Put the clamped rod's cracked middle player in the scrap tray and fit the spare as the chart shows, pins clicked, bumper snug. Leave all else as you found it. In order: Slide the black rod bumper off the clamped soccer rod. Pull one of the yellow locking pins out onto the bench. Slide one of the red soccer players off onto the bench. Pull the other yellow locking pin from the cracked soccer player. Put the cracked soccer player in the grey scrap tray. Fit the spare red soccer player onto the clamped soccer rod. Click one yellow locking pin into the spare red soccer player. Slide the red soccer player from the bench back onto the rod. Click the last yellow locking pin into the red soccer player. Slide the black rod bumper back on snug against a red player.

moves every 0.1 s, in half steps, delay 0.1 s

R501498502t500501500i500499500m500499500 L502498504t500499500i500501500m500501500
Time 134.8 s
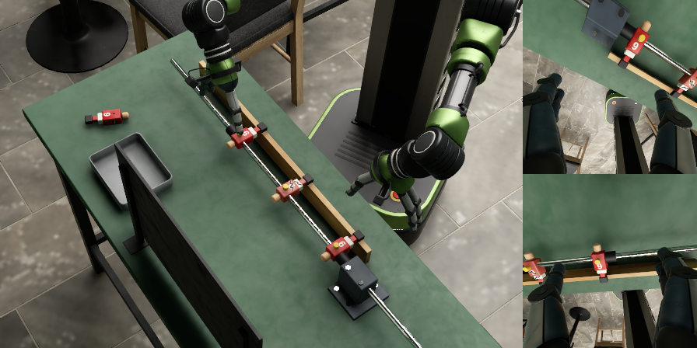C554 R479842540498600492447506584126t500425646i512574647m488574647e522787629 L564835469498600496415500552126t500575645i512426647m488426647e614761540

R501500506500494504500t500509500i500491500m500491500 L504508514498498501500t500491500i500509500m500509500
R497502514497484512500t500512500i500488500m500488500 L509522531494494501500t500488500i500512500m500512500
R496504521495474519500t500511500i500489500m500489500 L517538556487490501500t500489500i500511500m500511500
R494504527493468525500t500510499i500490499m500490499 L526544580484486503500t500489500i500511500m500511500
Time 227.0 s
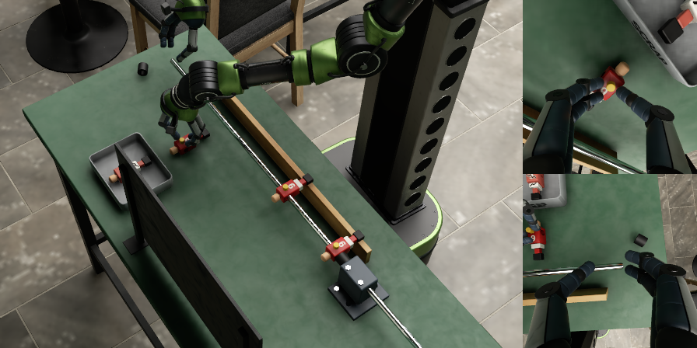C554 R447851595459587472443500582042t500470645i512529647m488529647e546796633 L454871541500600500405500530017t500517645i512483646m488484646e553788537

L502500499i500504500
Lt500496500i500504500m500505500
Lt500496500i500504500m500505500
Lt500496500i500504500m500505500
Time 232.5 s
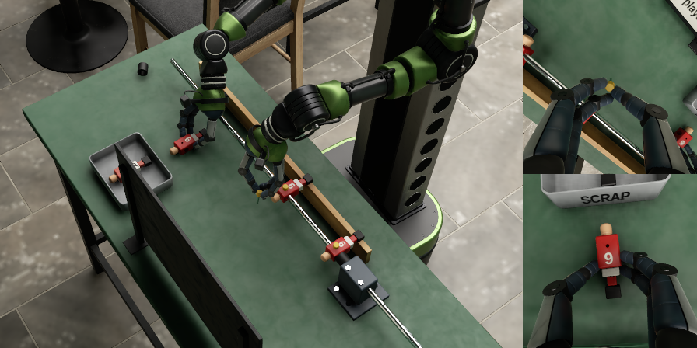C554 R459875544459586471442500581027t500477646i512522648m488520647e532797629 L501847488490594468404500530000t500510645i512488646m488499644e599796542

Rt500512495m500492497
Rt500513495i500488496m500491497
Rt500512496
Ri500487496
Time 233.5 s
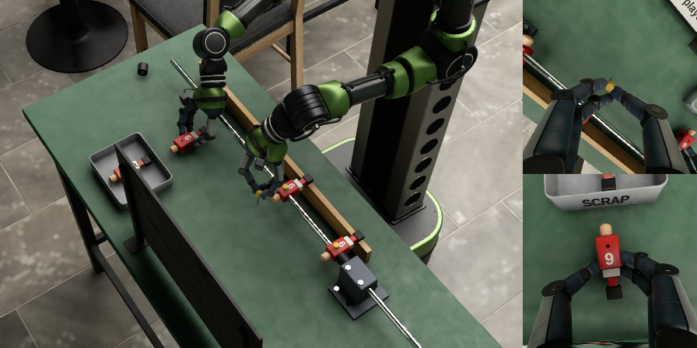C554 R459872544459586471442500581025t500479645i512522647m488520646e532797630 L501847487490594468404500530000t500510645i512488646m488499644e599796542

R490432528502500499500
R483450551502502499500
R468470579
R460482600502504499500
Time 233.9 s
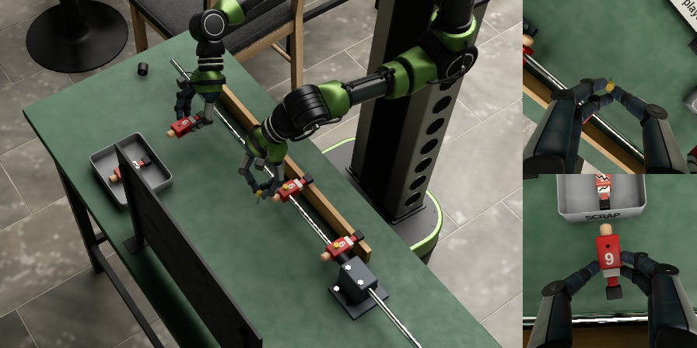C554 R458861548459587471442500582025t500479645i512522647m488520646e535797633 L501847487490594468404500530000t500510645i512488646m488499644e599796542

R453488615
R453488620504504498500
R451490621
R451490621504504498500
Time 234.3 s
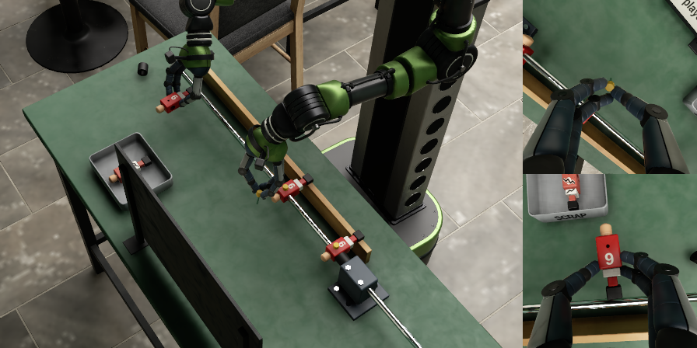C554 R450858566460587472443500582025t500479645i512522647m488520646e539797634 L501847488490594468404500530000t500510645i512488646m488499644e599796542

R451490621504504498500
R451490621504504498500
R452490618504504498500
R455492615504504498500
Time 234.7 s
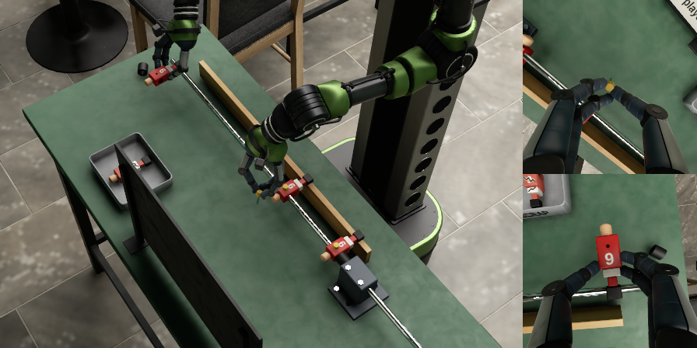C554 R441857586460588474445499583025t500479645i512522647m488520646e538797632 L501847488490594468404500530000t500510645i512488646m488499644e599796542

R473500601
R497510584
R526522561502502499500
R545532544 Li500512495
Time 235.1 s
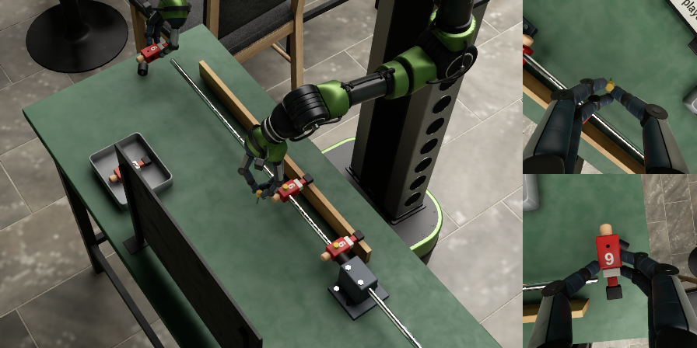C554 R436857604460589476446499584025t500479645i512522647m488520646e534797632 L501847488490594468404500530000t500510645i512488646m488499644e599796542

R553534527
R547528519
R531516511
R516508506
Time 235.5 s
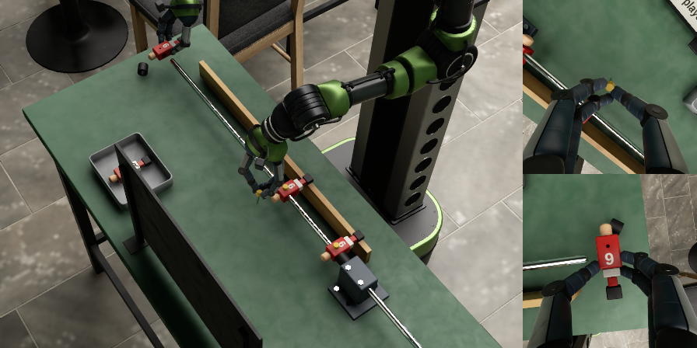C554 R443862610460589476447499585025t500479645i512522647m488520646e541797631 L501847488490594468404500530000t500510645i512488646m488499644e599796542

hold
hold
hold
hold
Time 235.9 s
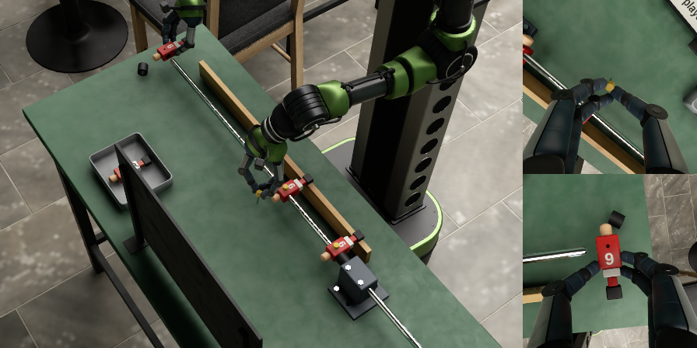C554 R445863611461589476447499585025t500479645i512522647m488520646e542796631 L501847488490594468404500530000t500510645i512488646m488499644e599796542

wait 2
R508500492501500502500t500511497m500491497
R513500484
R518500477
R520498474
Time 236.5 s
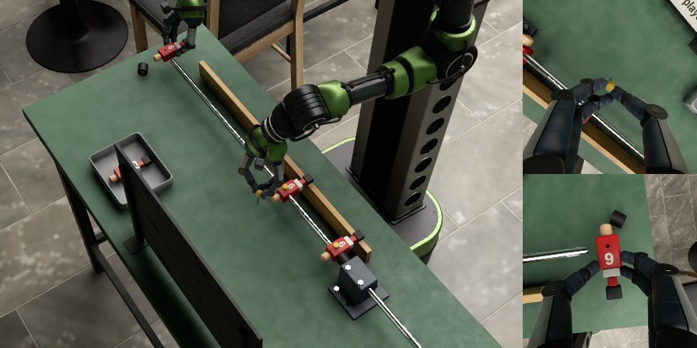C554 R446863610460589477447498585025t500478645i512522647m488519646e543796631 L501847488490594468404500530000t500510645i512488646m488499644e599796542

R521498472
R522498471498500501500
R525500468
R529500461
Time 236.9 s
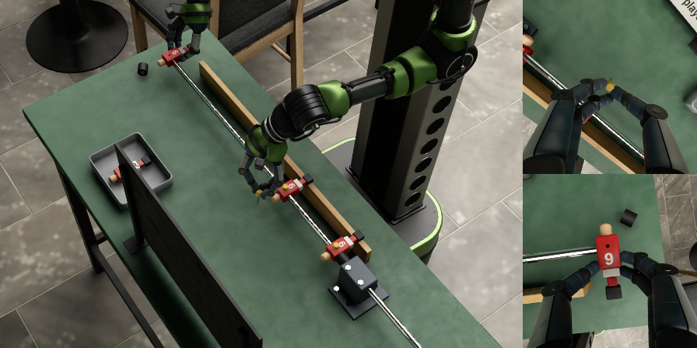C554 R449863605460589477447498585025t500478645i512522647m488519646e547796631 L501847488490594468404500530000t500510645i512488646m488499644e599796542

R541500443
R555500425
R567500406
R575500394499500503500
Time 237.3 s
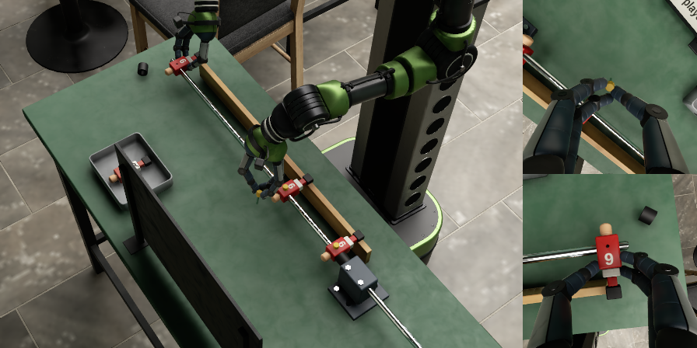C554 R455863596460589477447498585025t500478645i512522647m488519646e552795634 L501847488490594468404500530000t500510645i512488646m488499644e599796542

R580500388
R581500385
R581500385496500502500
R583500382
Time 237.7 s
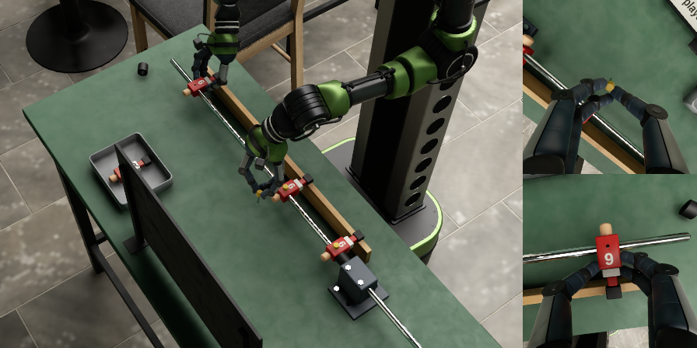C554 R468864578459588477447497585025t500478645i512522647m488519646e557793643 L501847488490594468404500530000t500510645i512488646m488499644e599796542

R583500382
R583500382
R580500386496498502500
R576500392
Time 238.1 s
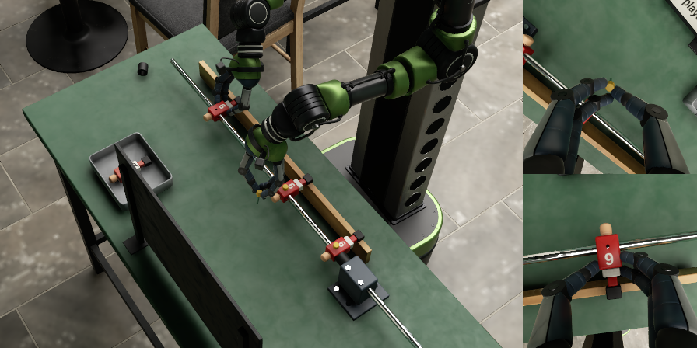C554 R482864558458588477448497585025t500478645i512522647m488519646e549794650 L501847488490594468404500530000t500510645i512488646m488499644e599796542

R564500410
R547500432t500508498i500490497m500493498
R529500461t500503499i500496499m500498499
Rt500499500i500501500m500501500
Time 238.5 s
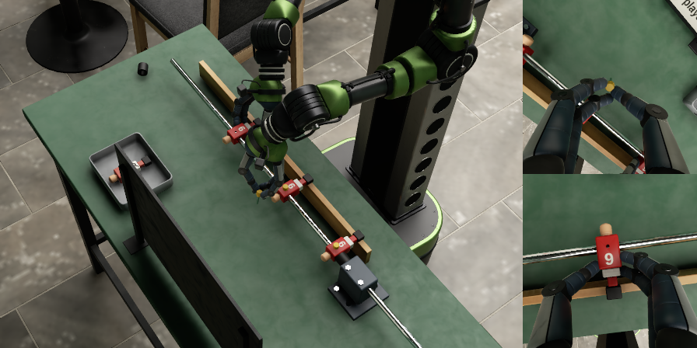C554 R493864542457587476447498585025t500478645i512522647m488519646e541795647 L501847488490594468404500530000t500510645i512488646m488499644e599796542

R505500496t500498500i500502500m500502500
Rt500497500i500503500m500503500
Rt500496500i500504500m500504500
Rt500494500i500505500m500507500
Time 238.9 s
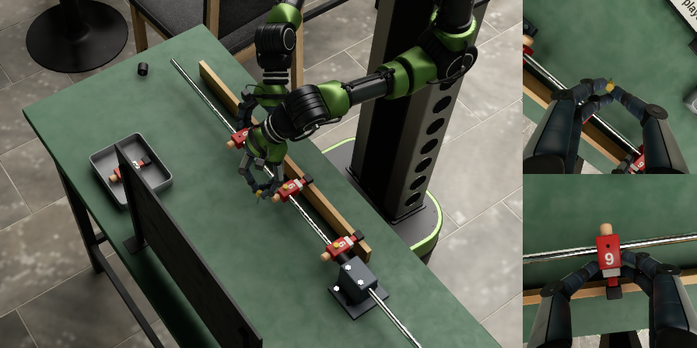C554 R495864539457587475447498585031t500476645i512525647m488522646e540795646 L501847488490594468404500530000t500510645i512488646m488499644e599796542

hold
hold
R501500502
hold
hold
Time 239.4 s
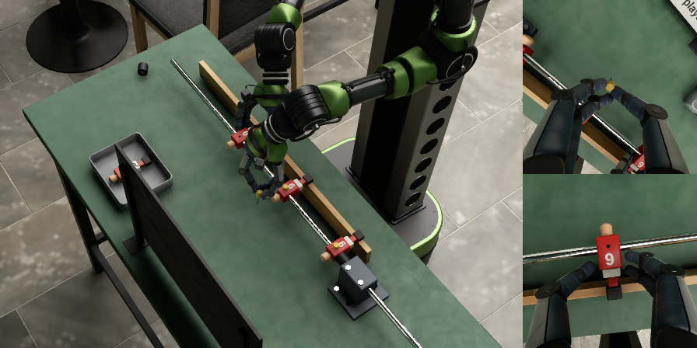C554 R495864539458587475447498585041t500470645i512529647m488528646e540795646 L501847487490594468404500530000t500510645i512488646m488499644e599796542

hold
R506478504
R510456509 L500498504
R503446518500496500500 L498500520504500498500
R489452531501490502500 L492500543507500497500
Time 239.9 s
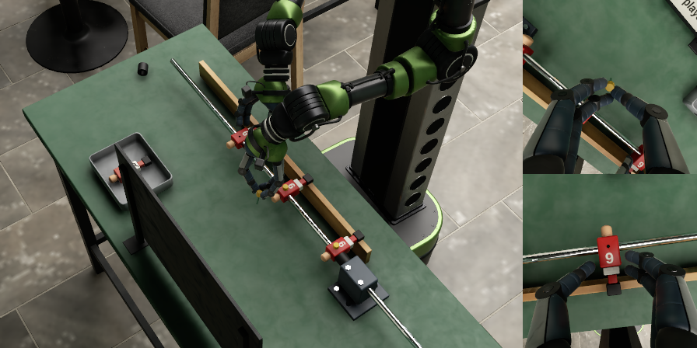C554 R495860540458587475447498585042t500470645i512529647m488529646e540795647 L501847488490594468404500530000t500510645i512488646m488499644e599796542

R459470552502482504500 L487502571513500495500
R434486569502474506500 L480504596517498493500
R414498584502466506500 L476504612520498491500
R404502591502462506500i500499499 L473506620522500491500
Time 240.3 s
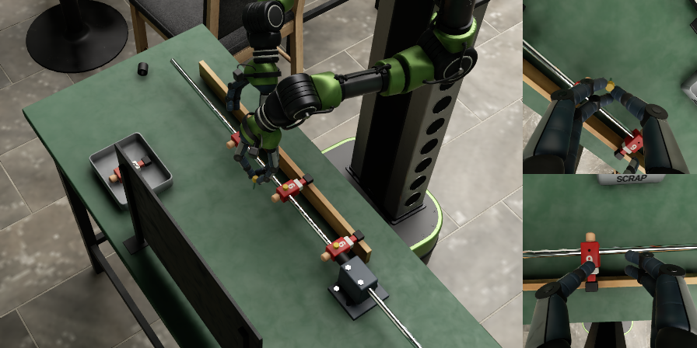C554 R488855549459587471438496578042t500470645i512529647m488529646e545794651 L498848500493596475404501529000t500510645i512488646m488499644e599796541

R401502594501460506500i500499499 L472506623524500490500
R398502598503460507500i500499500 L472506623524500490500
R398502598503460507500 L475506619524500490500
R396504598505460507500i500501500 L477504610522500491500
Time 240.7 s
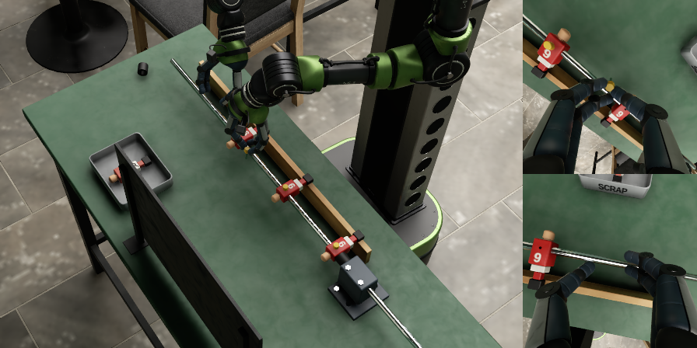C554 R471855564464585462421494561041t500470645i512528646m488529646e550795643 L493849521499599487404503529000t500510645i512488646m488499644e596797538

R396504598505460507500t500504500i500498500m500497500 L482504590518500492500
R394504599505458507500t500499500i500499500m500501500 L487502566513500495500
R396504598505458507500t500504499i500496499m500497499 L493500540
R396504598506460508500t500501500i500499500m500499500
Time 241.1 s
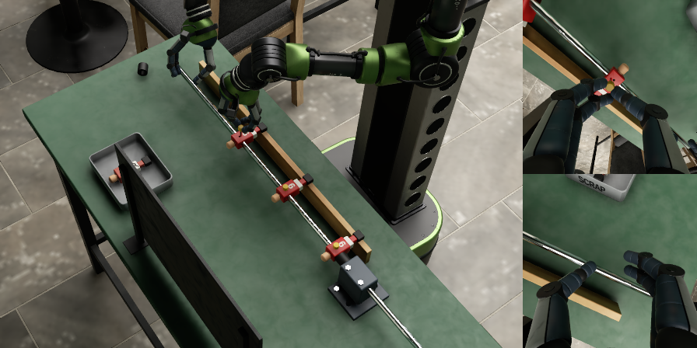C554 R453856581471584455409490540039t500471645i512527646m488528646e539797633 L490850536504600497405504529000t500510645i512488646m488499644e591797538

R396504598506460508500t500500501i500500501m500499500
R397510596508460508500t500499501i500501501
R405524588507462506500
R416540579506464504500
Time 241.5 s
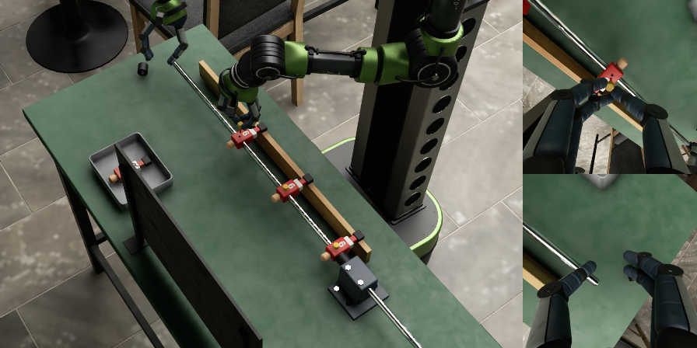C554 R435857597478584450403485518038t500472646i512527647m488527646e519796631 L489850537504600498405504529000t500510645i512488646m488499644e590797538

R438548559506472504500
R459544541504480505500
R481530521503488503500
hold
